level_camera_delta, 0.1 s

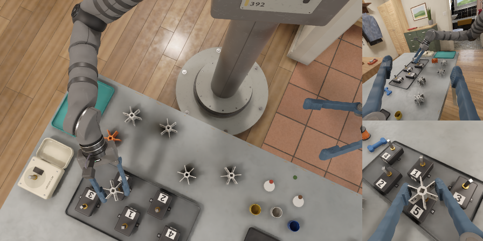R -188 939 -32, 21 66 -72, -96 -1 -29, 51. L 313 714 120, -99 9 -7, -3 41 91, 124. Camera 1023, 0 98 19, 100 0 0

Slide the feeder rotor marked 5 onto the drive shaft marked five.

R500503500500500500489
